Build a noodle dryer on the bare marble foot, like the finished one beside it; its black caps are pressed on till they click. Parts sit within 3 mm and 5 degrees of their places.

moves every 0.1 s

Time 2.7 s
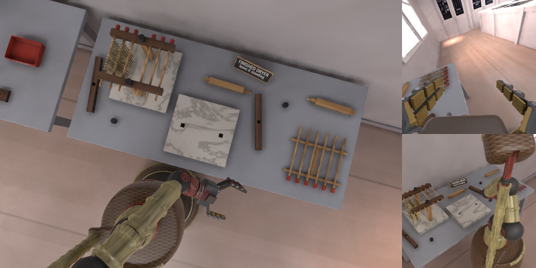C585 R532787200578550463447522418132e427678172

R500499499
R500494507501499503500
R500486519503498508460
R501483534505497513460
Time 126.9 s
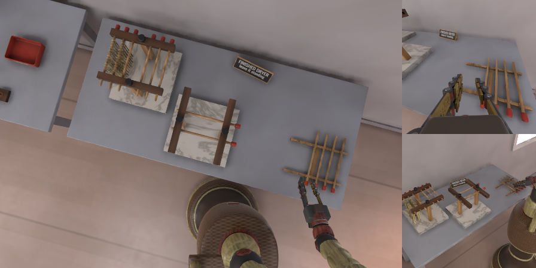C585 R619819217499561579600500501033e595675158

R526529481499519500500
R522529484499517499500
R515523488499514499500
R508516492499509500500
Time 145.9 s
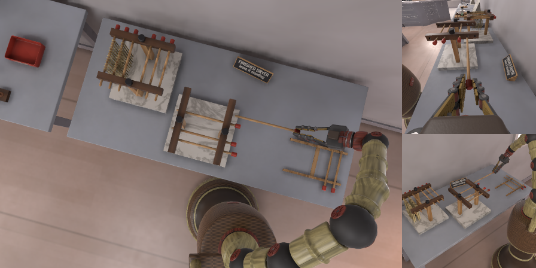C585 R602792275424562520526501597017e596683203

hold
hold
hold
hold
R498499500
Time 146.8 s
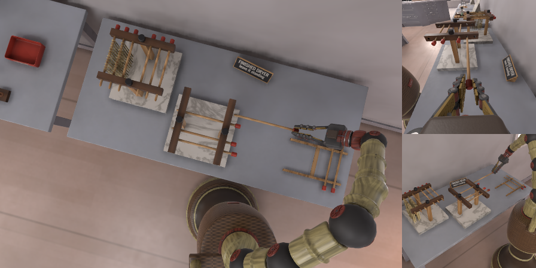C585 R601792276424562520526501596017e595683203

R486499503
R477498505
R469498507
R462498508
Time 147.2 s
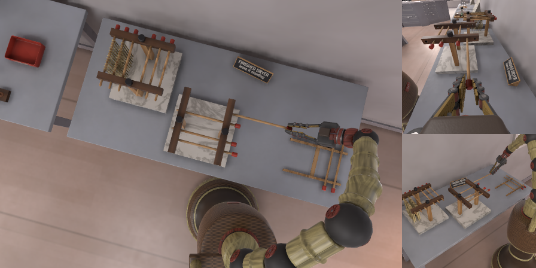C585 R592793278424562520526501596017e590681204

R459498509500500501500
R458499510
R458499510
R458498510
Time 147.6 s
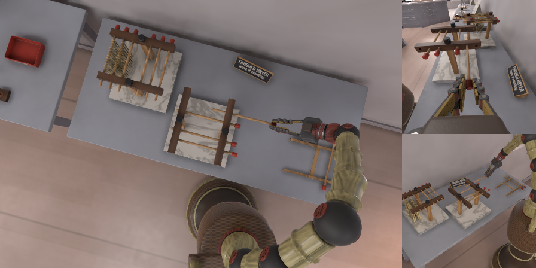C585 R575793283424562520526501596017e582678206

R458498510
R458498510501500501500
R460499509
R470498507
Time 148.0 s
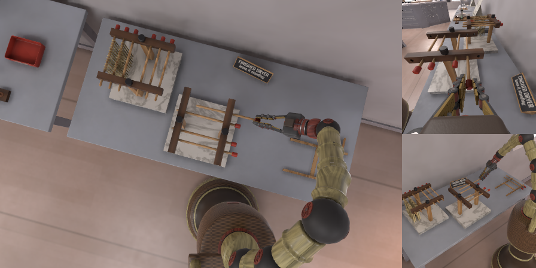C585 R558793287423561520526501597017e574676208

R480497504
R490498501
hold
hold
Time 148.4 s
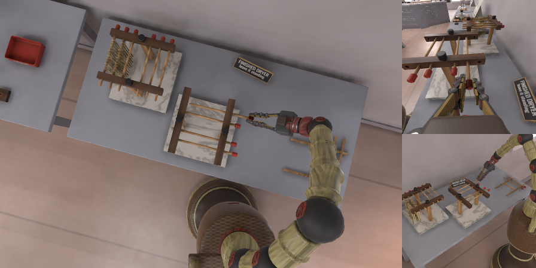C585 R553793288423561520526501596017e571675208

hold
R500499498500501500500
R500499497500502500500
R499499497500502500500
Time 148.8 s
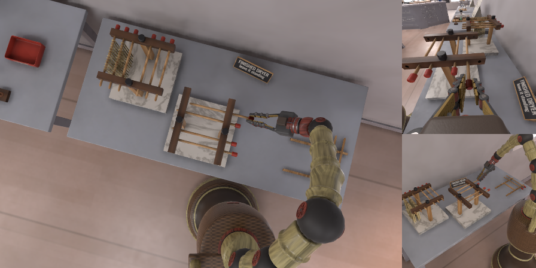C585 R553793288423561521527501596017e572675208

hold
R497498499
R495498500
R491498501
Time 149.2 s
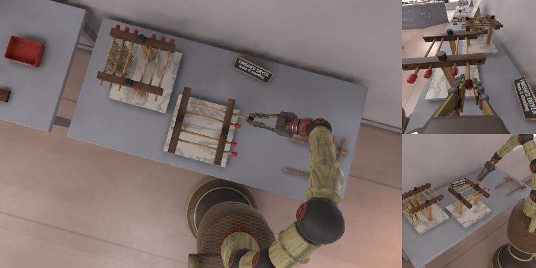C585 R553793288424561522528501596017e571675208

R488498501
R486498502
R486498502
R488499502
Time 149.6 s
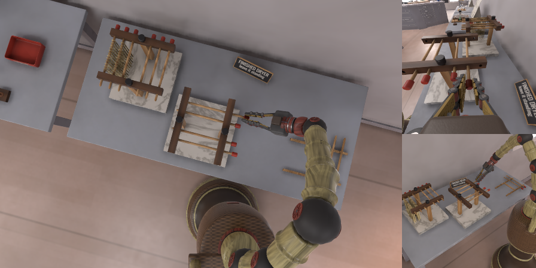C585 R548793289424561522528501596017e569674208

R491499501
R495498500
hold
hold
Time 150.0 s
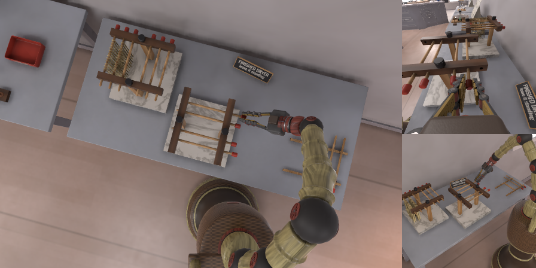C585 R545793290424561522528501596017e567674208

hold
R499498499500500500510
hold
hold
hold
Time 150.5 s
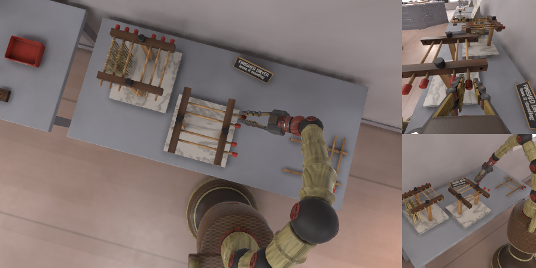C585 R545793290424561522528501596026e567674208

hold
hold
hold
hold
R510496496
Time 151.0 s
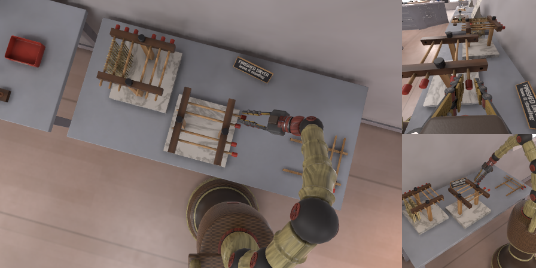C585 R545793290424561522528501596028e567674208

R521493492500501500500
R533490487500504500500
R539490483500507500500
R544493478500512499500
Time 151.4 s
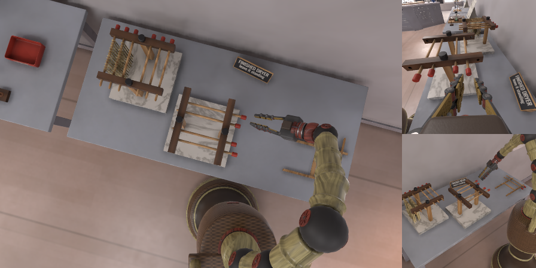C585 R560790285425561527535501594028e572672204

R545498474500515499506
R544503469500518500500
R544506467500518500500
R543509466500518499500
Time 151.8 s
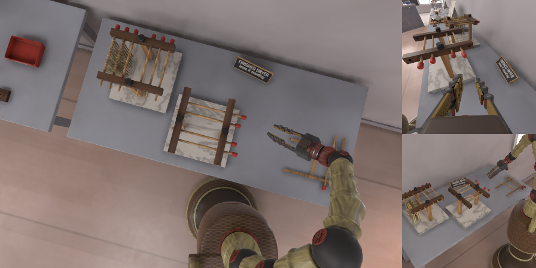C585 R579792272434561545557501582034e578669192

R542511465499518499500
R540513464499519500500
R540513463499519500500
R540514463499518499500
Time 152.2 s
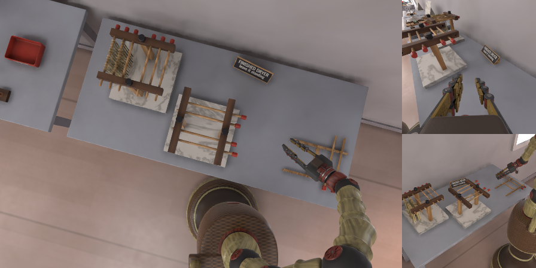C585 R596797258449561561577501564034e583668181

R539515462499518499500
R538516462500519499500
R538516462500519499500
R538517462499518499500
